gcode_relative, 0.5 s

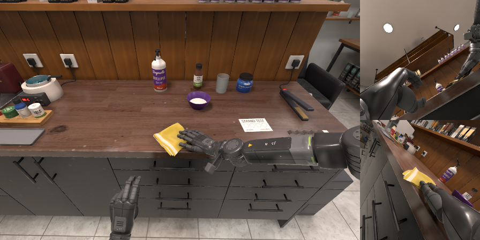R 554 -59 865, 26 25 -93, 68 64 36, 30, tips 56 104 74, 27 143 97, 4 153 102, -18 145 98, -40 123 85. L 386 142 906, 99 -12 -12, -12 2 -99, 30, tips 11 -28 124, 21 -75 126, 4 -73 126, -10 -43 56, -22 -42 51. Base. Head 0 39. Camera 82 0 1445, 77 0 -64, 0 -100 0

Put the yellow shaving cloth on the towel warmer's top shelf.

T1 G91 G1 X4.4 Y2.9 Z0.3 A0.0 B-0.3 C6.4 S28.1
T2 G91 G1 X-0.1 Y-0.3 Z0.1 A0.0 B0.0 C0.0 S30.6
